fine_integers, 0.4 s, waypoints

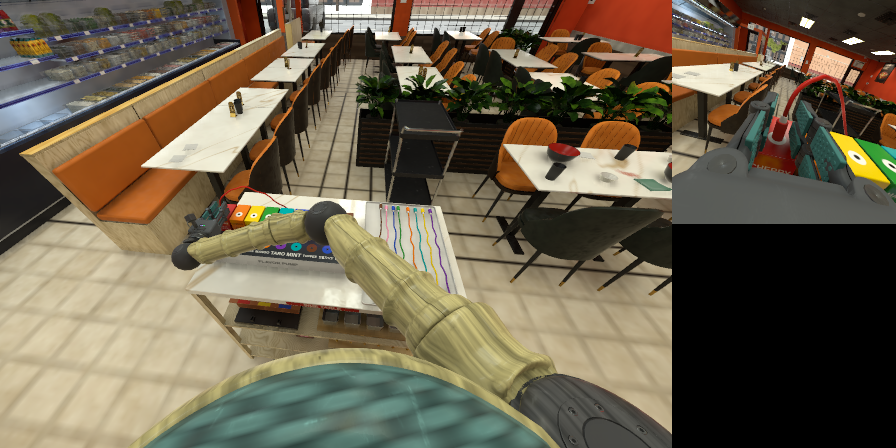R 880 294 1069, 96 -29 -2, -29 -96 0, 27. Base. Head -11 46. Camera 129 -16 1685, 68 -14 -72, -19 -98 0
87952,29358,106933,20845,-3056,20404,2708,0,0,0,-1959,8012

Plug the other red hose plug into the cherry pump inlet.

85990,29747,107433,20858,-3056,20403,2705,7,0,3,-1951,8010
